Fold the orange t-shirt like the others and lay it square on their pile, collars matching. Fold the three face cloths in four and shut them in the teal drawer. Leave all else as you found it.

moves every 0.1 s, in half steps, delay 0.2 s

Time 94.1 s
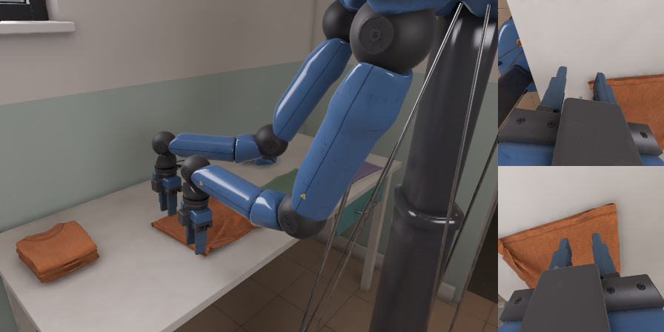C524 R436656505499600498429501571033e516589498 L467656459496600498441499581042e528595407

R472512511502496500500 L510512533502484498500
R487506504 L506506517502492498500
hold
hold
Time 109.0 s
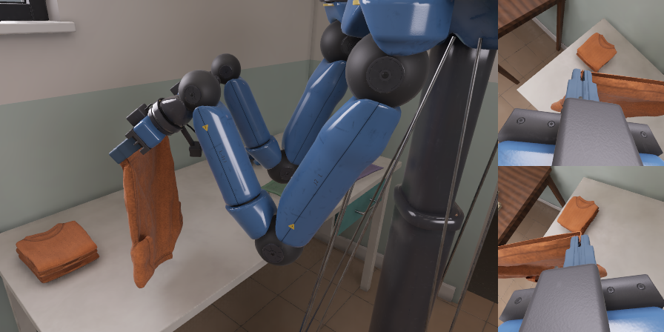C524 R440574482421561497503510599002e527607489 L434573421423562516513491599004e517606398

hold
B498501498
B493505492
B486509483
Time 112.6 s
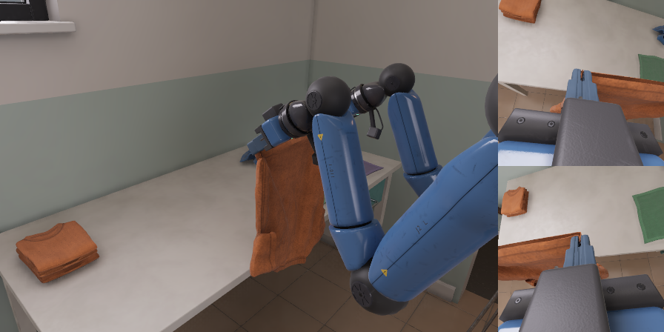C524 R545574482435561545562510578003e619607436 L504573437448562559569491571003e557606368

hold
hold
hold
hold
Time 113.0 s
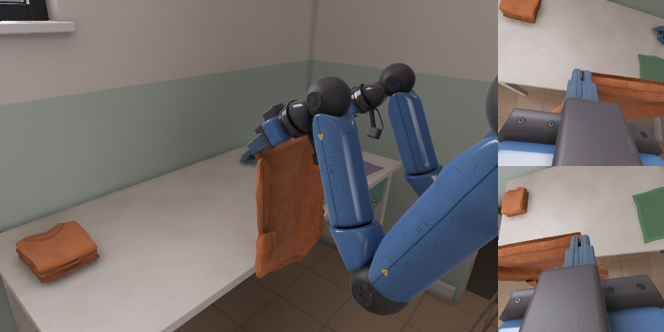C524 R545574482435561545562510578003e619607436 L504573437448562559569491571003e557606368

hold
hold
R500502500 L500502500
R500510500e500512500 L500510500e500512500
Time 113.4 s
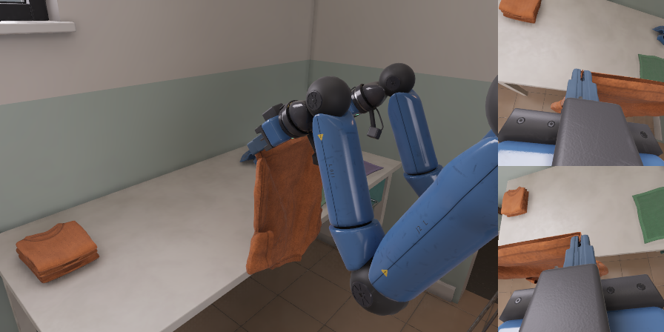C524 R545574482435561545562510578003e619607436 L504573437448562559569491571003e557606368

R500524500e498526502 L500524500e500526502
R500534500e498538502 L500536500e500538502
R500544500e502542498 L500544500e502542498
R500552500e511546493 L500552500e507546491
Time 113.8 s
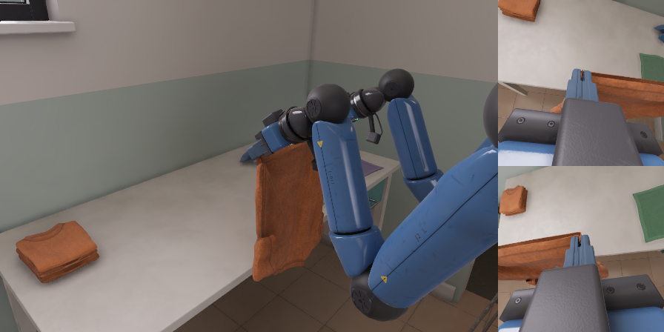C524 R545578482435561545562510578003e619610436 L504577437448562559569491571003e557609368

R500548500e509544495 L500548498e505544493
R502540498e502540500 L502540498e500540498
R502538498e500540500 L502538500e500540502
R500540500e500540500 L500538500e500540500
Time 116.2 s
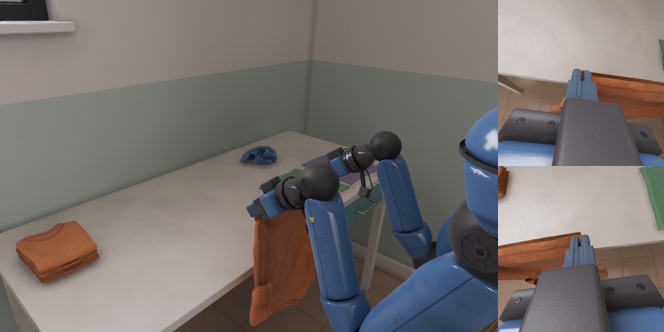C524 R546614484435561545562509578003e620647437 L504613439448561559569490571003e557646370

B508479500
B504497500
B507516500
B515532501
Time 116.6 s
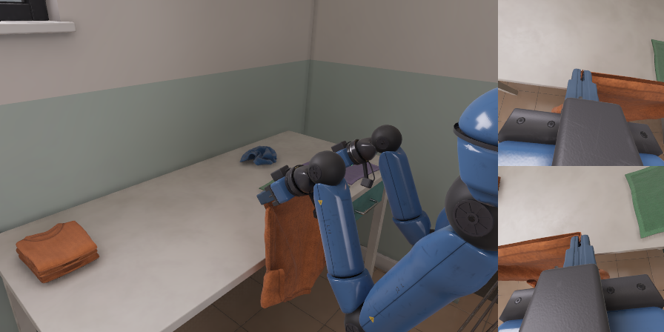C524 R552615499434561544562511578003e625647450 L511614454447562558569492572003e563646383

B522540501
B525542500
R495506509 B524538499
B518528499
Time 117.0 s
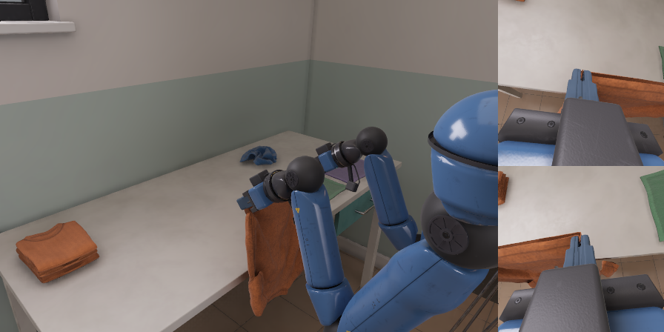C524 R536614490435561545562510578003e613647445 L495613445448561559569490572003e551646378

B509515500
hold
hold
hold
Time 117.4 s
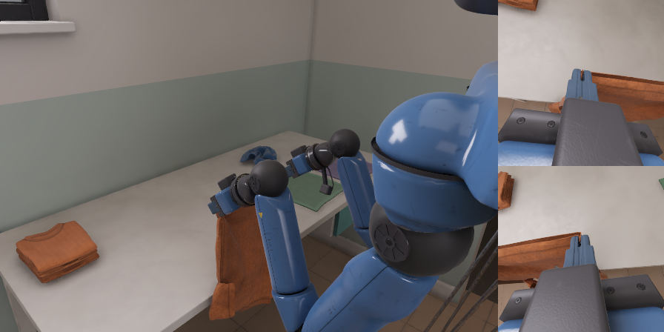C524 R522614487435561545562509578003e598647441 L481614442448562559569490571003e535646374

hold
hold
hold
hold
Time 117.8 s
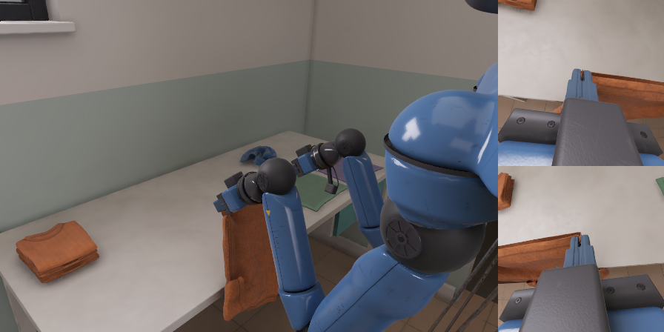C524 R525614488434561544562510578003e599647441 L484613443448562559569491571003e536646374

hold
hold
hold
hold
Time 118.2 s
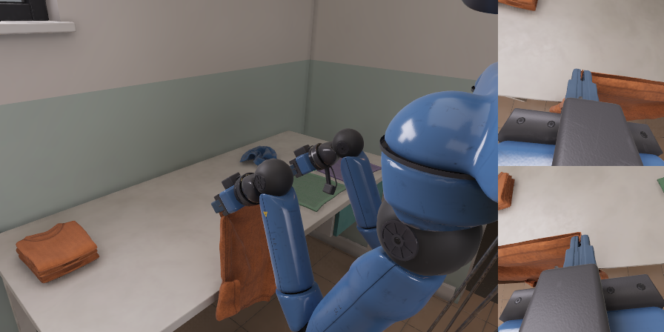C524 R524614487435561545562510578003e598647441 L483613442448562559569491571003e536646373

hold
hold
hold
hold
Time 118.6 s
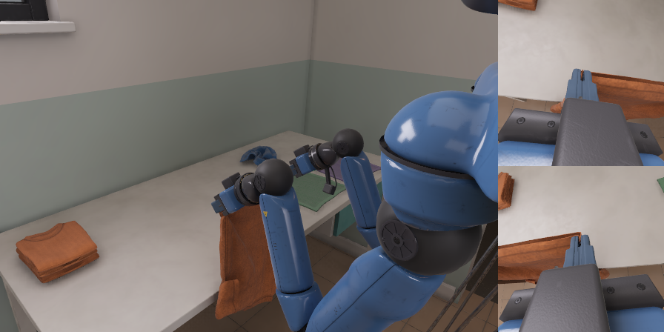C524 R524614487435561545562510578003e598647441 L483613442448562559569491571003e536646374

hold
hold
hold
hold
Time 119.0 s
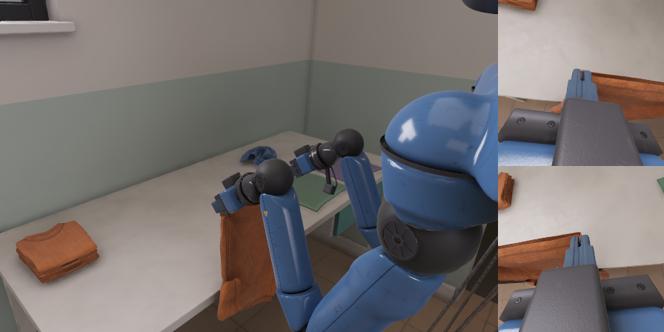C524 R524614487435561544562510578003e598647441 L483613442448562559569491571003e536646374

hold
hold
B502500500
B506500500
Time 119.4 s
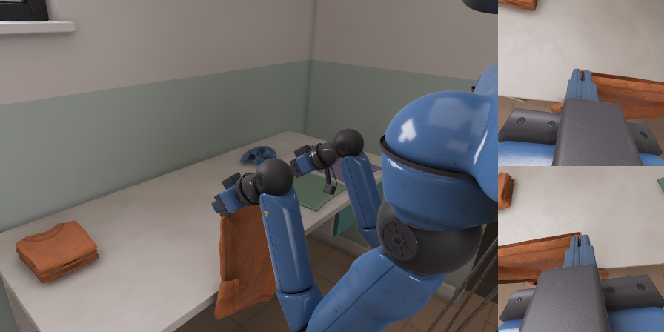C524 R524614487435561544562510578003e598647441 L483613442448562559569491571003e536646374

B512501500
B517501499
B523501499
B527501499
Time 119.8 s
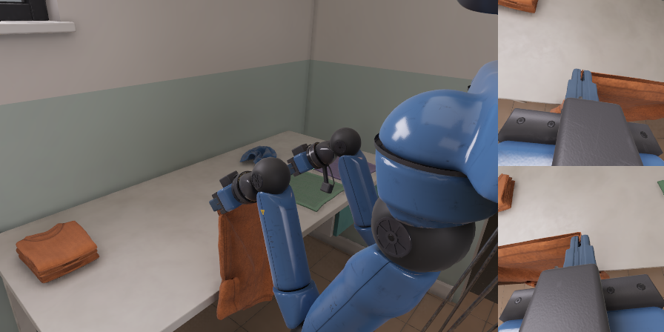C524 R522614489434561545562510578003e596647442 L481613444448561559569491571003e534646375

B531501499
B533501498
B535501498
B535501498
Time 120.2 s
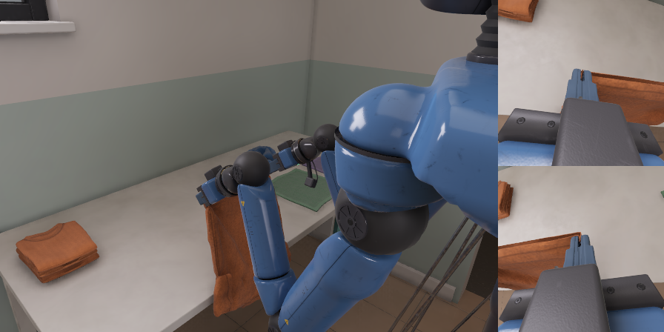C524 R512614498435561545562510577003e587647450 L471613453448562559570491571003e525646383

B536501498
B535501499
B533501499
B530501499
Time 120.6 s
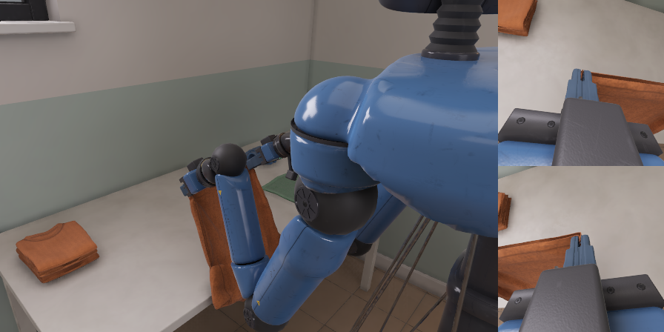C524 R501614509435561545563510577003e576647460 L459613464448562559570491571003e513646394

B527501498
B523501499
B518501499
B512501499
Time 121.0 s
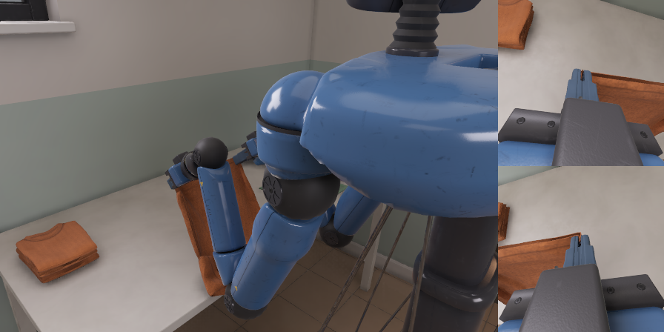C524 R491614518435561545563510577003e565647469 L449613473449562560570491570003e502646403

B506500500
hold
hold
hold
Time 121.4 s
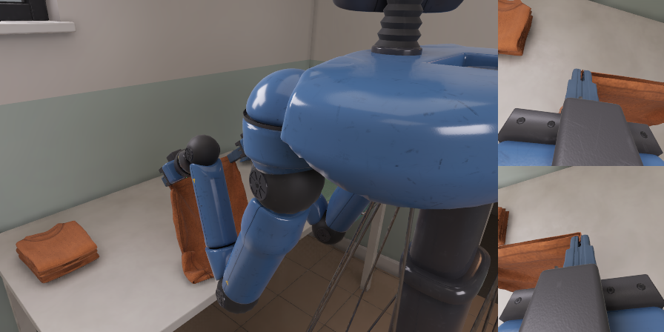C524 R487614521435561545563510577003e561647473 L445614476449562560570491570003e498646407

hold
hold
hold
hold
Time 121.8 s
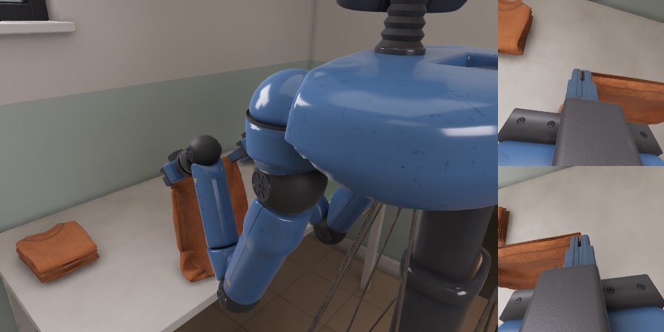C524 R488614520435561545563510577003e561647473 L446613476449562560570491570003e498646407

hold
hold
R493510505497500496500 L494510503496500498500
R485522510493500489500 L485522510491500493500
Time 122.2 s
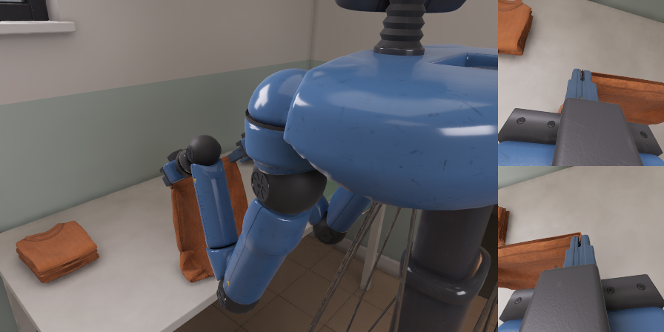C524 R488614520435561545563510577003e561647473 L446613476449562560570491570003e498646407

R476532517490500485500 L476536515485500488500
R471540521488502482500 L472544517482500486500
R473544521486502480500 L472546517482500486500
R473544521486500480500 L474546517482500486500
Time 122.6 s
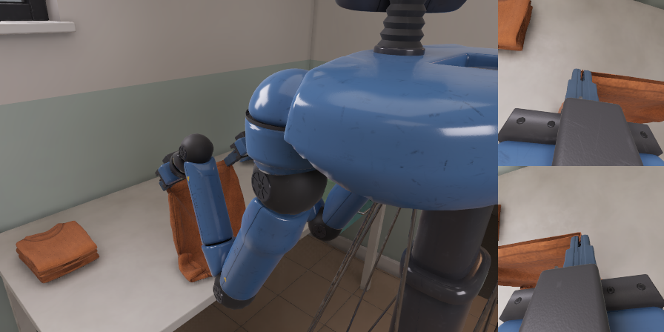C524 R484620523441569541564509576003e558645475 L442619479453570554570492571003e496645409

R475544519488500480500 L476546517481500488500
R477544519488500482500 L476546517483500488500
R477546519488500482500 L478548517484500486500
R477548519488500482500 L480548518484500486500
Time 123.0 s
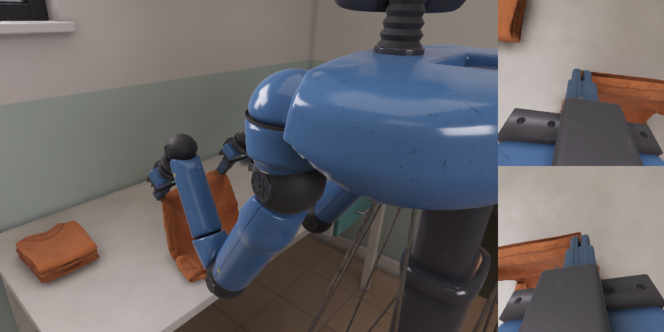C524 R478630528453581534566507575003e552642479 L436630483461581543569495572003e491641413

R480548518488500482500 L480548518486500486500
R482548518488502482500 L480546518486500486500
R482548518490502483500 L480548516486500486500
R482548516490500485500 L482548516486500486500
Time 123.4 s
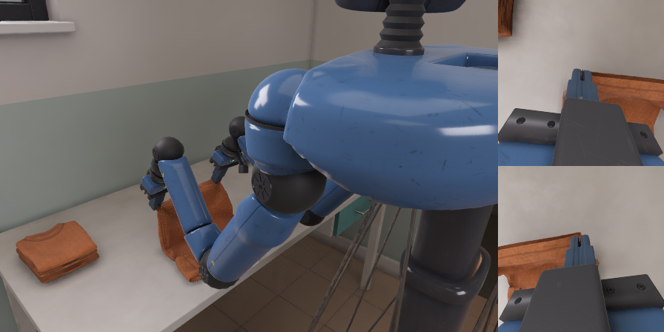C524 R473641532464590525566505575003e548638483 L431641487470590533568496573003e487638417

R484548516488500484500 L484548516486500486500
R486550516488500482500 L484548516484500486500
R484550514490500483500 L484550514486500486500
R484550512490500485500 L484550512485500488500
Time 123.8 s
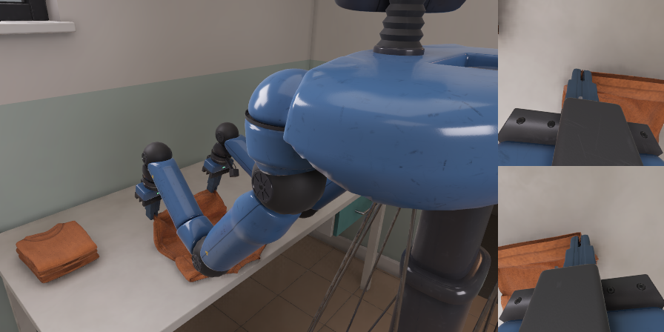C524 R469652536477596517567504574003e543634487 L427652491481596522568497573003e483634421

R486550512488500484500 L485550510485500488500
R488548513490500485500 L487548510486500486500
R491538509492500487500 L491538509489500491500
R493526505495500491500 L493526505493500493500
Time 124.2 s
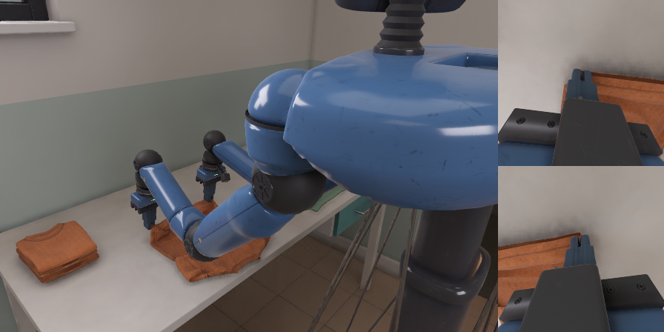C524 R466664539489599507567502574003e537627491 L424664494491599510568499574003e478627427

R498510502 L498512502
R500500500500500500500
hold
hold
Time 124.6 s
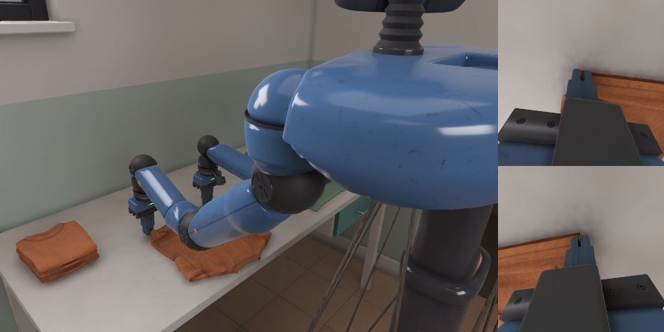C524 R464669540494600504567501574003e533623494 L423669495496600505567499574003e474622430

L500500500
hold
hold
R498498504502500502500 L496498503502500502500
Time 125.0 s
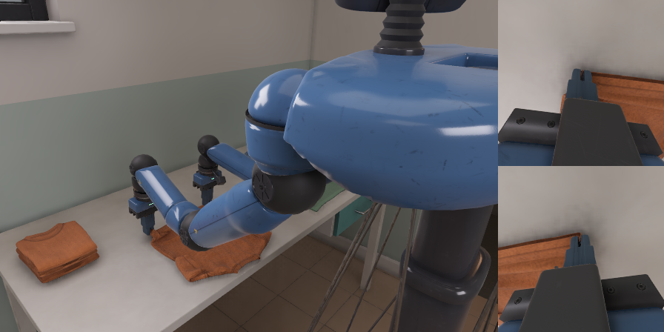C524 R464669540494600504567501574003e533622494 L423669495496600505567499574003e475622430

R491498509503500504500 L489496509503500506500
R484498516507500509500 L480496516507500509500
R479498522509500511500 L475498519509502511500
R477500523509502511500 L473500519511500511500
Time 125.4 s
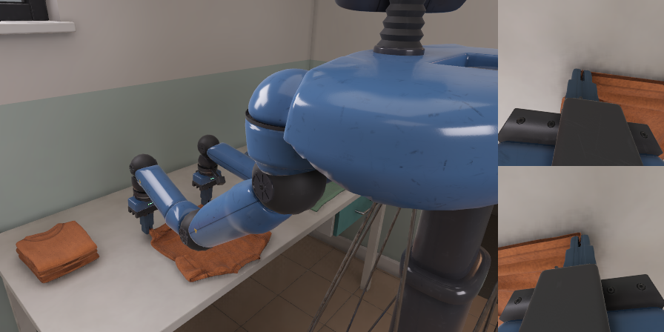C524 R463669542492599506567501574003e533622494 L421669496493599507567499574003e475622430

R477504521509502511500 L475504519511500511500
R484506518507500511500 L480508516509500509500
R490506513505500507500 L487508510505500507500
R495504507503500504500 L493504505504500502500
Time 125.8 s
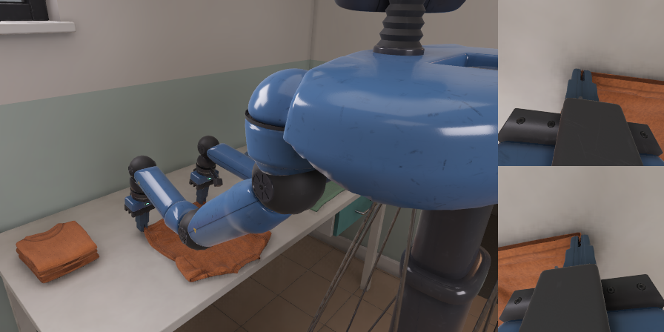C524 R458669547483598512568502574003e533622495 L416669501485598515568499574003e474622430

hold
hold
hold
hold
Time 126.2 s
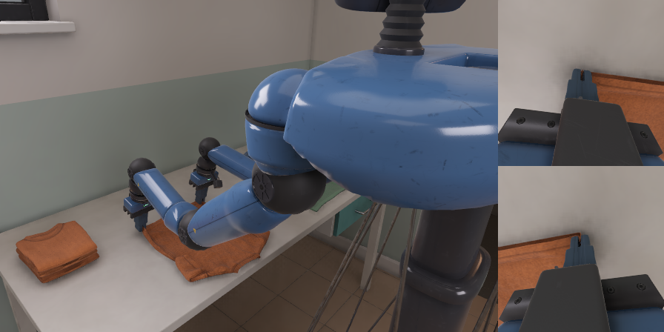C524 R457670548480597514567503574003e534622495 L414670502484597518568498574003e474622430

hold
R502500500 L502500498
hold
hold
hold
R500500500500500500519 L500498500500500500519
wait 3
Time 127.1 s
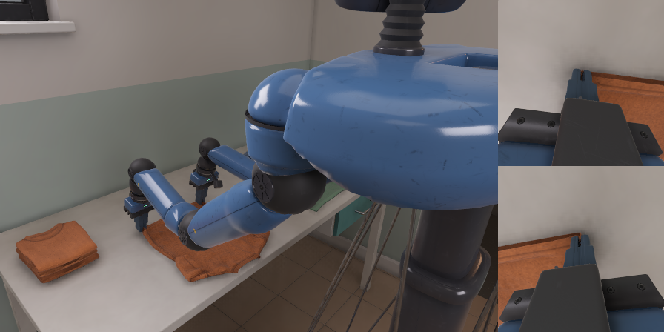C524 R457670548480597514567503574003e534622495 L415670502484597518568498574003e474622430

hold
hold
hold
hold
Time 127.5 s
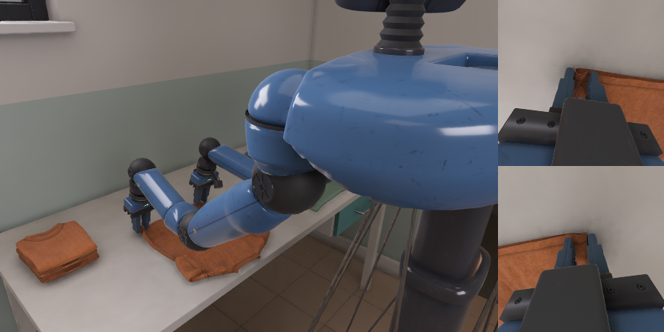C524 R457670548480597514567503574022e534622495 L415670502484597518568498574022e474622430

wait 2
R507498505 L495500493
R513498512500500500503 L488500486
R516500518 L484500482
R518498520500500500504 L483500478500500502504
R518496518 L483496478
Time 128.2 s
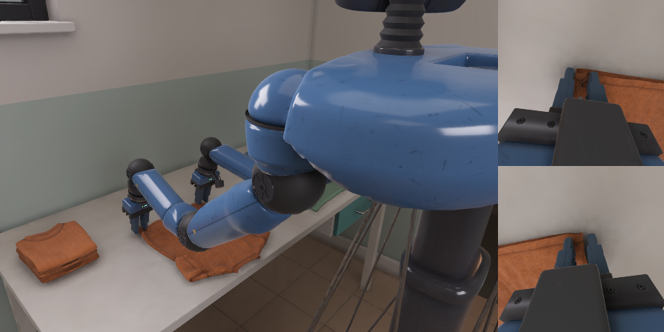C524 R458670549480597514567503574022e535623495 L413670501484597518568498574022e474622429

R518492516500500500507 L486492480500500500506
R517482512 L490484483
R515476510 L494476485
R511476505 L495476489
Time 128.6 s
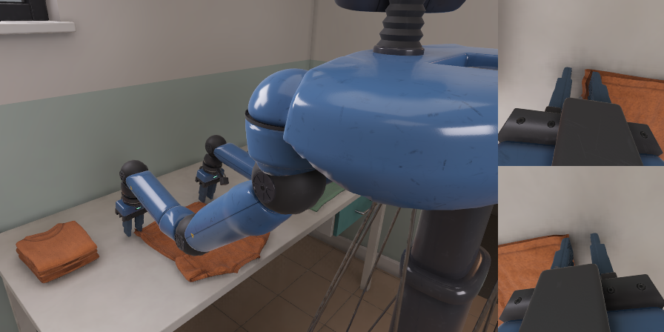C524 R462669554480597514567503574029e537623497 L409669496483597518568498574028e472623427

R508482503 L497482492
hold
R500496500
R500498500 L500498500
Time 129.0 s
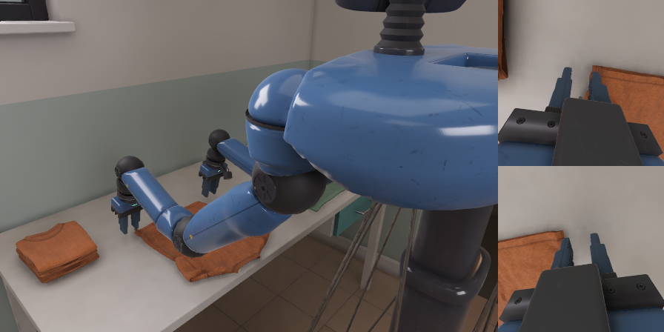C524 R465665555480597514567503574029e538624498 L408665494483597518568498574028e471624426

hold
hold
L502500500
hold
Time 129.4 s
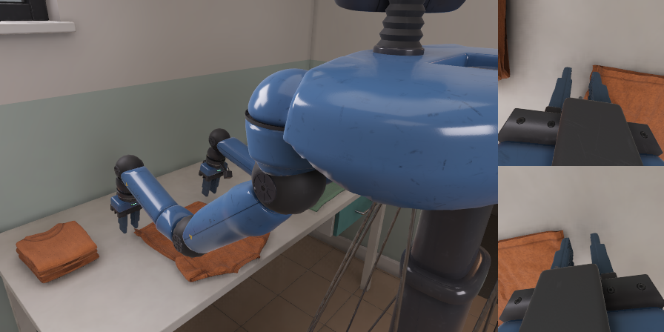C524 R465664555480597514567503574029e537623498 L408664493483597518568498574028e471624426

L502500500
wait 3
R500494500 L500494500
R500484500e500484498 L500484500e500484500
R500472498e500472498 L500472500e500470500
R502462498e500464498 L502462500e500462500
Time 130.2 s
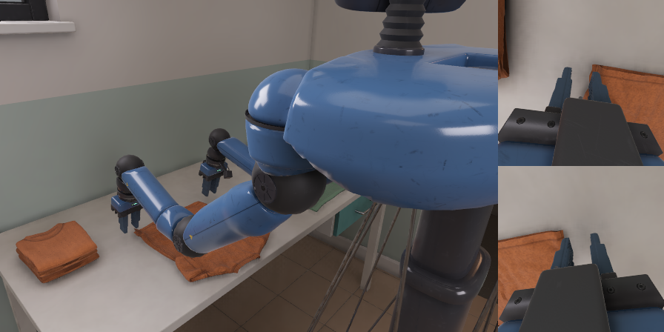C524 R465664555480597514567503574029e537623498 L408664494483597518568498574028e471624426

R502456498e500460500 L502456498e500460500
R500446500e498456502 L500446498e498456502
R500452500e498458500 L500452500e498458502
R500460500e500460500 L500460500e500460500
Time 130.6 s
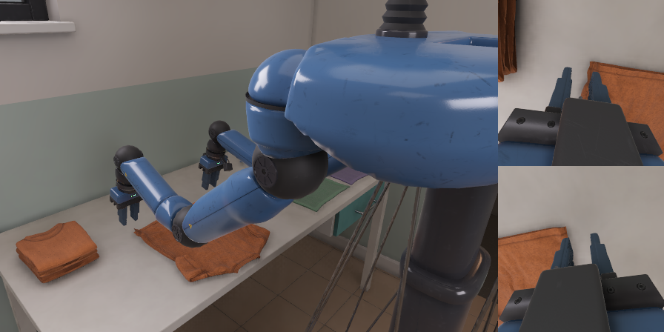C524 R465656555480597514567503574029e537616498 L408656494483597518568498574028e471616426

R500462500e500460500 L500462500e500460500
R500460500e500460500 L500458500e500458500
R500458500e500460500 L500458500e500458500
R500456500e500460500 L500458500e500458500
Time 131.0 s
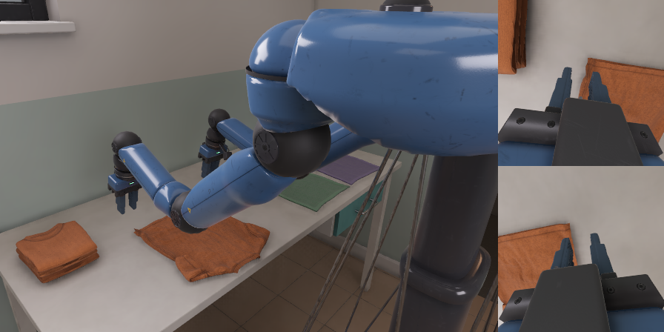C524 R465646555480597514567503574029e537606498 L408646494483597518568498574028e471606426

R500460500e500460500 L500460500e500460500
R500462500e500462500 L500460500e500460500
R502462500e500462498 L500462500e500462500
R502462500e500462498 L502462498e500462500
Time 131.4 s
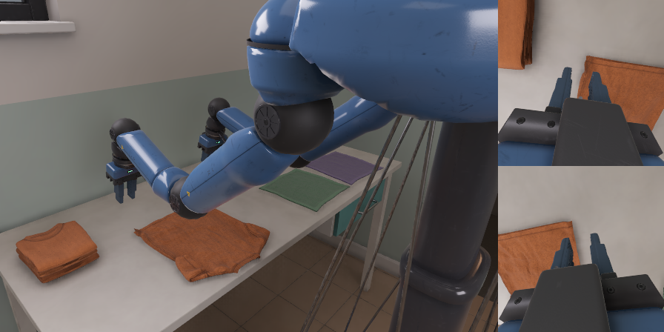C524 R465637555480597514567503574029e537597498 L408637494483597518568498574028e471597426

R500458500e500460500 L502458498e500460500
R500458498e500460500 L500460500e500460500
R500460498e500460498 L500462500e500460500
R500462500e500460498 L500460500e500460500
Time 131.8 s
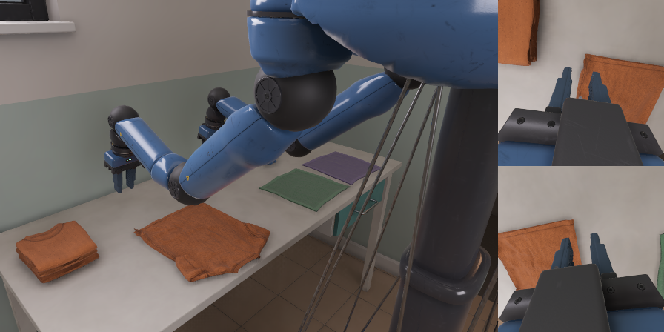C524 R465628555480597514567503574029e537588498 L408628494483597518568498574028e471589426

R500460500e500460500 L500458500e500460500
R500462500e500462500 L500462500e500460500
R500468500e500462498 L500470498e500462498
R502480500e502470498 L502480498e502470498
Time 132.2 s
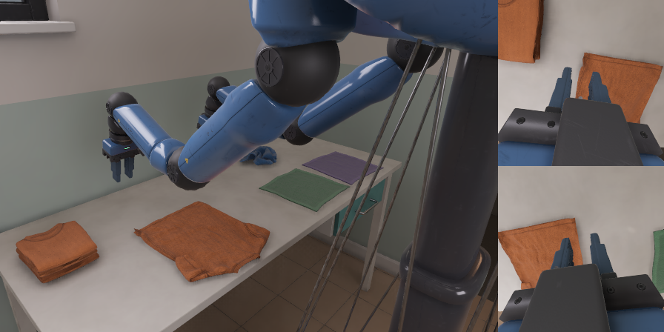C524 R465619555480597514567503574029e537579498 L408619494483597518568498574028e471580426

R502490498 L502490500
hold
hold
hold
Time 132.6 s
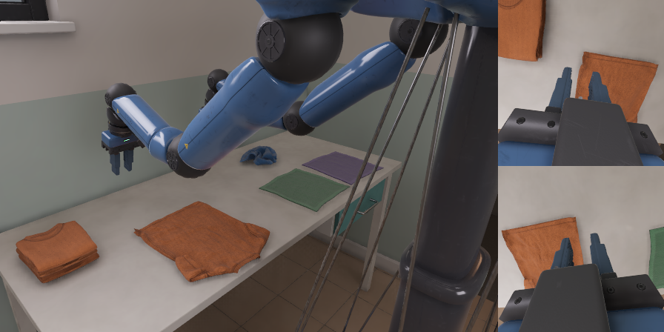C524 R465614555480597514567503574029e538573498 L409615494483597518568498574028e472573426

hold
R516506488500492498500 L514506486498508500500
R531516474500484496500 L532514470496516498500
R545524459499478494500 L548524458494524497500
